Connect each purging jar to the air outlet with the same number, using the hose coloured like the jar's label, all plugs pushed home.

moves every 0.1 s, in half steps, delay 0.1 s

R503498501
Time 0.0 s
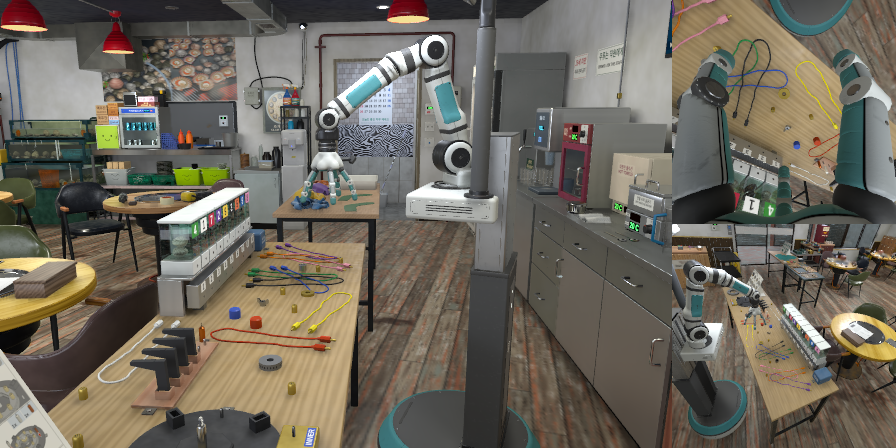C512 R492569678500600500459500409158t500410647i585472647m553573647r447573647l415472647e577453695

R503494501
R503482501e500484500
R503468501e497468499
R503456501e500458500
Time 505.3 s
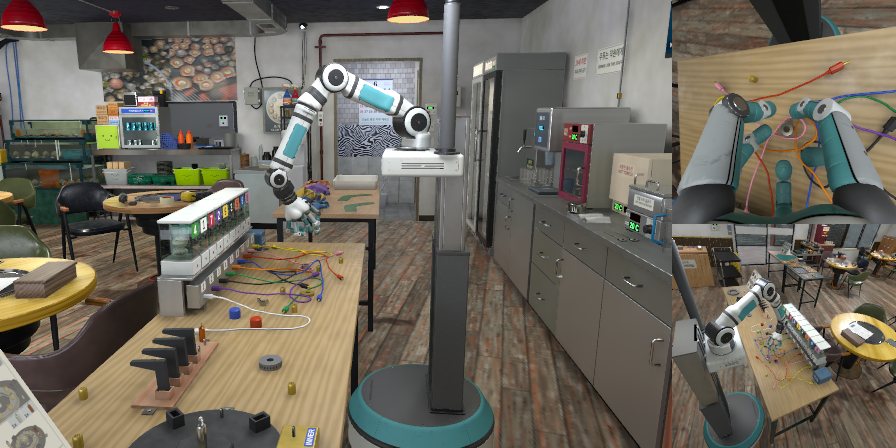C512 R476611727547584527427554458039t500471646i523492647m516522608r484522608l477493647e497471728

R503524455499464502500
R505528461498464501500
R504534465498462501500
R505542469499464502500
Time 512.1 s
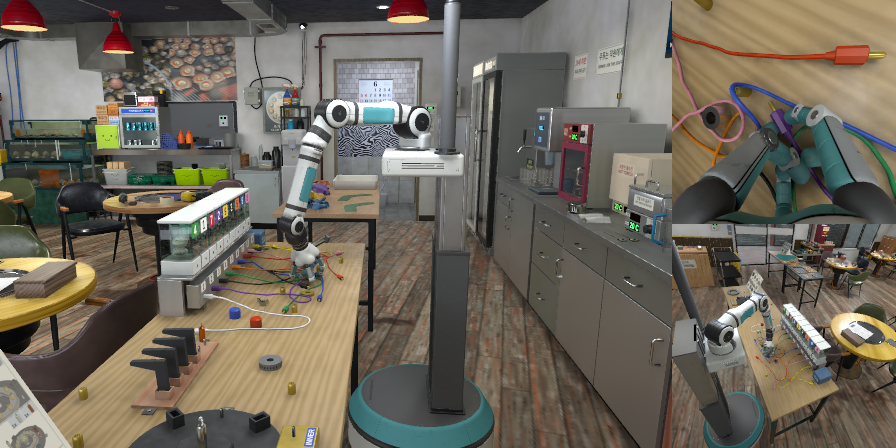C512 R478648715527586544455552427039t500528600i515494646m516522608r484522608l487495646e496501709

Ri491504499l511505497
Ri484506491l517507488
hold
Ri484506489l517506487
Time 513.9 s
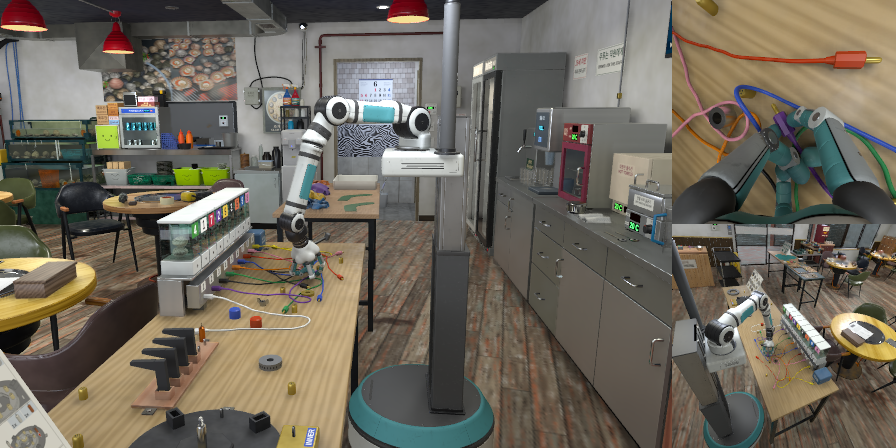C512 R478646715527586544455551427039t500528600i515499646m516522608r484522608l488499645e497499710

R495428491
R490416486501494502500
R486424488500488500500
R477430486502478499500
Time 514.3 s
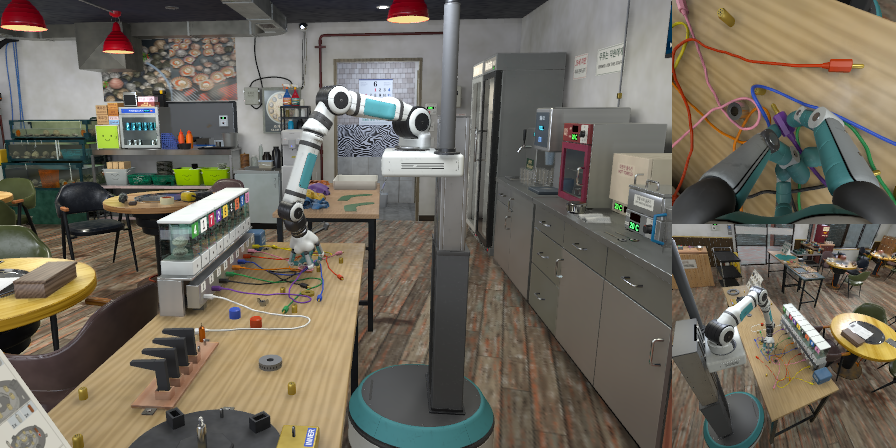C512 R476632713525586545457551425039t500528600i515499646m516522608r484522608l488499645e500485710

R473436485502468499500
R469440482502464499500
R470442484502464499500
R472442483500464500500
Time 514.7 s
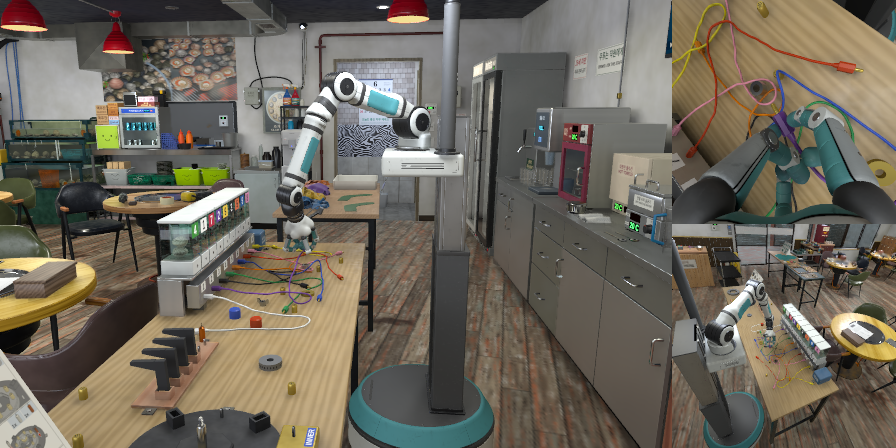C512 R469618709514585550476552418039t500528600i515499646m516522608r484522608l488499645e504476708

R472440483500464500500
R471440482502464499500
R473440481502464499500
R477440478501464502500
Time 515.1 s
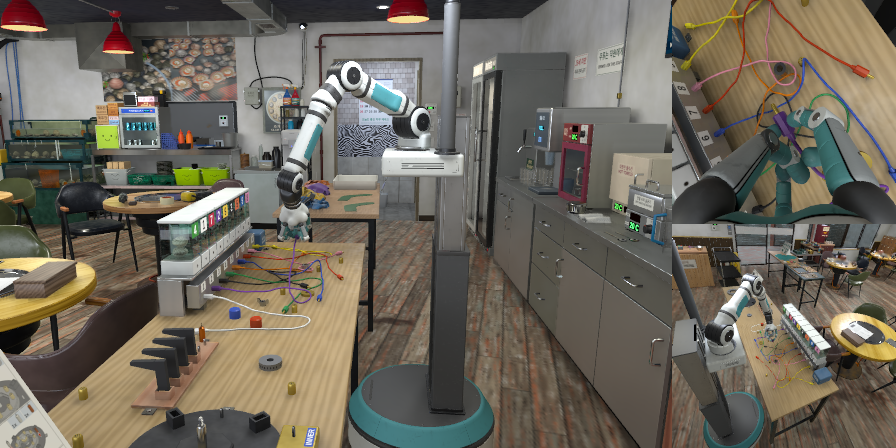C512 R462606705500585553500553415039t500528600i515499646m516522608r484522608l488499645e510468708

R481440472501464502500
R492444467502464499500
R500448460502462499500
R518460455501464502500
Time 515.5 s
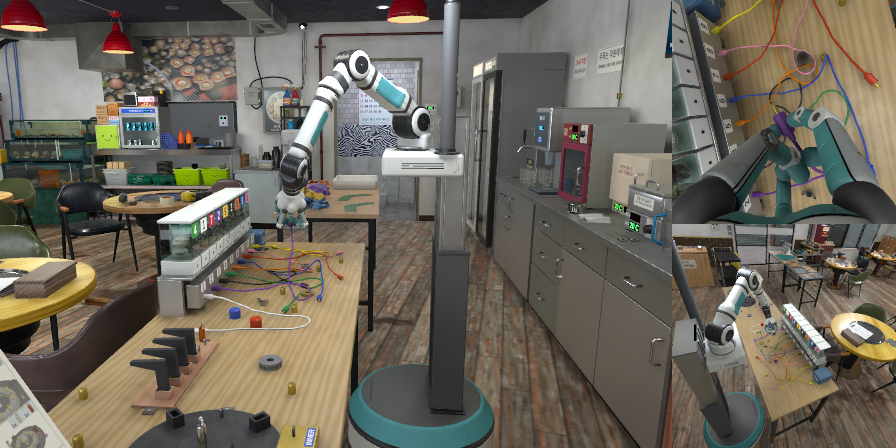C512 R458595699487585551520553418039t500528600i515499646m516522608r484522608l488499645e515461708

R534472452501464502500
R535480450500464500500
R528484448500466500500
R505482448500466500500
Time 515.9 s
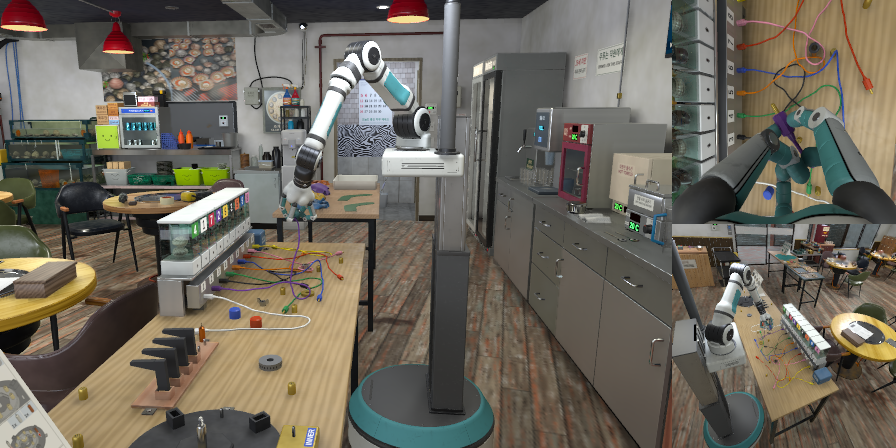C512 R463588688473584546542554427039t500528600i515499646m516522608r484522608l488499645e524455705

R480476449500464500500
R464472457500464500500
R455472463501464502500
R451474469501464502500
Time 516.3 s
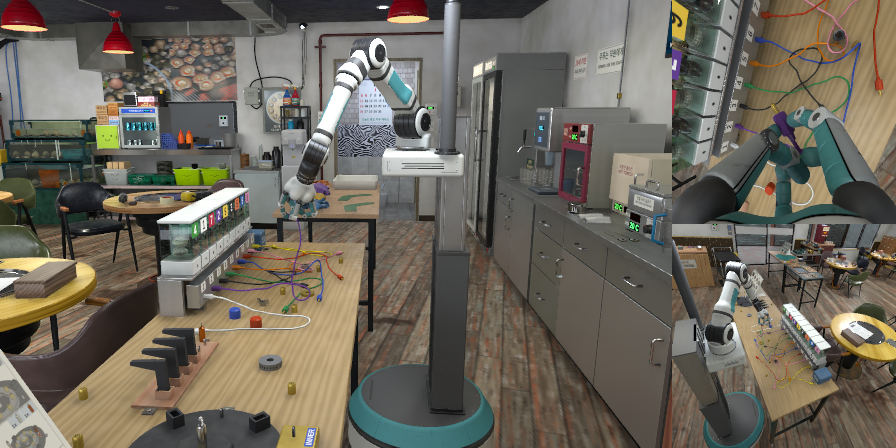C512 R459583677462584538560554441039t500528600i515499646m516522608r484522608l488499645e527453704

R447474470500464500500
R446472474500464500500
R445472477499464502500
R444474479499464502500
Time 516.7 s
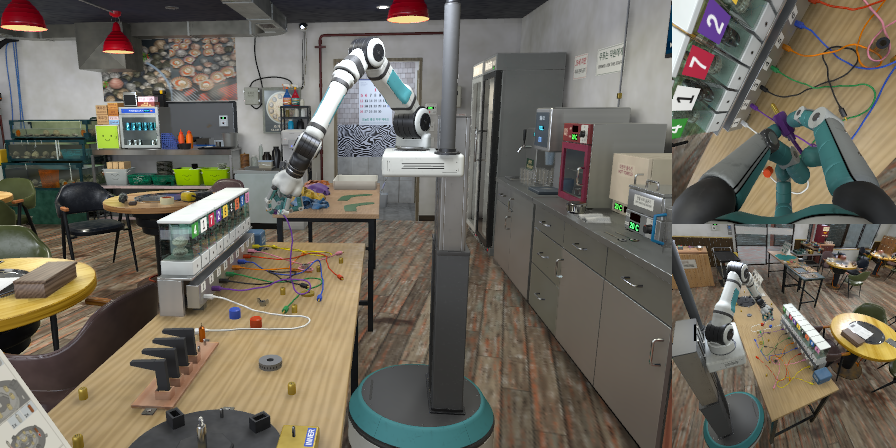C512 R447578669453584527574554460039t500528600i515499646m516522608r484522608l488499645e526453706

R443476484499464502500
R440476487501462502500
R438480494500464500500
R435486507498476501500
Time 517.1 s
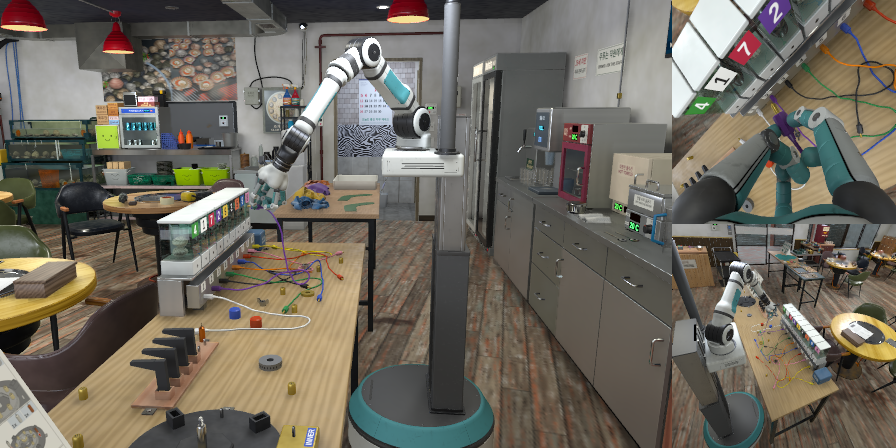C512 R431573664446583511582555485039t500528600i515499646m516522608r484522608l488499645e521453710

R438494523
R451510544
R465524565500498500500
R481536581
